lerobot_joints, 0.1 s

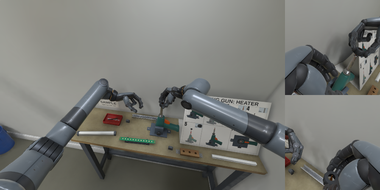R joints 58 47 -61 98 62 -46 57, 645 -3 243, -12 43 -89, 96 28 0, 23, tips 16 28 124, 25 67 124, 6 66 124, -14 43 56. L joints 35 34 -15 73 97 -73 -1, 626 132 205, -40 -72 -57, -87 49 -1, 28, tips 17 -25 124, 25 -69 125, 6 -69 125, -13 -40 66. Torso joints 703. Base. Camera 134 15 709, 76 14 -63, 18 -98 0
{"right_j1.pos": 58.4, "right_j2.pos": 47.3, "right_j3.pos": -61.5, "right_j4.pos": 97.8, "right_j5.pos": 61.6, "right_j6.pos": -45.8, "right_j7.pos": 56.6, "right_grip.pos": 23, "right_thumb_x.pos": 16.0, "right_thumb_y.pos": 27.6, "right_thumb_z.pos": 123.7, "right_index_x.pos": 25.3, "right_index_y.pos": 67.0, "right_index_z.pos": 124.5, "right_middle_x.pos": 5.6, "right_middle_y.pos": 66.3, "right_middle_z.pos": 124.2, "right_ring_x.pos": -13.6, "right_ring_y.pos": 42.9, "right_ring_z.pos": 56.5, "left_j1.pos": 34.9, "left_j2.pos": 33.9, "left_j3.pos": -14.8, "left_j4.pos": 73.3, "left_j5.pos": 97.4, "left_j6.pos": -72.5, "left_j7.pos": -0.6, "left_grip.pos": 29, "left_thumb_x.pos": 16.7, "left_thumb_y.pos": -24.7, "left_thumb_z.pos": 123.6, "left_index_x.pos": 25.5, "left_index_y.pos": -68.6, "left_index_z.pos": 124.7, "left_middle_x.pos": 5.6, "left_middle_y.pos": -68.9, "left_middle_z.pos": 124.7, "left_ring_x.pos": -13.1, "left_ring_y.pos": -40.1, "left_ring_z.pos": 66.5, "t1.pos": 703.0, "forward.pos": 0.0, "left.pos": 0.0, "turn_left.pos": 0.0}

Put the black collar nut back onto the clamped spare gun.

{"right_j1.pos": 58.4, "right_j2.pos": 47.3, "right_j3.pos": -61.9, "right_j4.pos": 97.6, "right_j5.pos": 61.4, "right_j6.pos": -45.2, "right_j7.pos": 56.6, "right_grip.pos": 8, "right_thumb_x.pos": 17.8, "right_thumb_y.pos": 42.5, "right_thumb_z.pos": 120.0, "right_index_x.pos": 25.4, "right_index_y.pos": 60.3, "right_index_z.pos": 122.7, "right_middle_x.pos": 4.6, "right_middle_y.pos": 58.3, "right_middle_z.pos": 121.2, "right_ring_x.pos": -13.5, "right_ring_y.pos": 43.0, "right_ring_z.pos": 56.5, "left_j1.pos": 34.9, "left_j2.pos": 34.0, "left_j3.pos": -14.8, "left_j4.pos": 73.5, "left_j5.pos": 97.3, "left_j6.pos": -72.5, "left_j7.pos": -0.4, "left_grip.pos": 29, "left_thumb_x.pos": 16.8, "left_thumb_y.pos": -24.6, "left_thumb_z.pos": 123.6, "left_index_x.pos": 25.5, "left_index_y.pos": -68.6, "left_index_z.pos": 124.7, "left_middle_x.pos": 5.6, "left_middle_y.pos": -68.4, "left_middle_z.pos": 124.6, "left_ring_x.pos": -13.3, "left_ring_y.pos": -39.8, "left_ring_z.pos": 66.0, "t1.pos": 703.0, "forward.pos": 0.0, "left.pos": 0.0, "turn_left.pos": 0.0}
